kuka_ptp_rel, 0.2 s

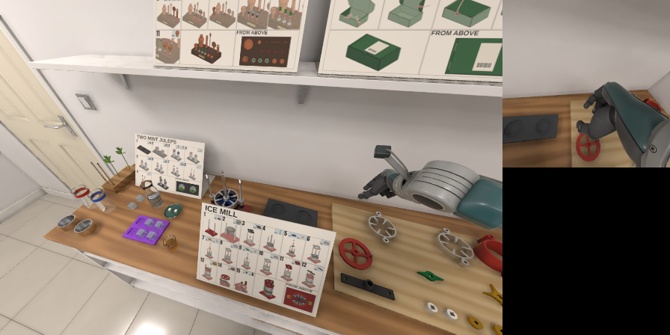R joints 114 69 -115 119 56 -60 99, 559 -237 323, 22 32 -92, 86 -51 2, 17, tips 15 25 124, 15 69 126, 7 43 75, -10 40 66, -22 39 60. Torso joints 784. Base. Head 14 40. Camera 135 16 715, 74 19 -65, 25 -97 0

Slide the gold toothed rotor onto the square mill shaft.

PTP_REL {A1 0.48, A2 0.04, A3 -0.26, A4 -0.04, A5 0.32, A6 0.01, A7 -0.21}
SET_torso({t1 -16.3})
